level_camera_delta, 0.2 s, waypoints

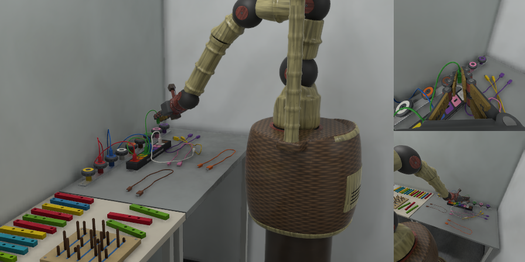R -164 576 2217, -47 45 76, 85 -1 52, 11. Base. Camera 734, 0 28 96, 100 0 0

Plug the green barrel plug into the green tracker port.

R481507560511499508489 B500500500
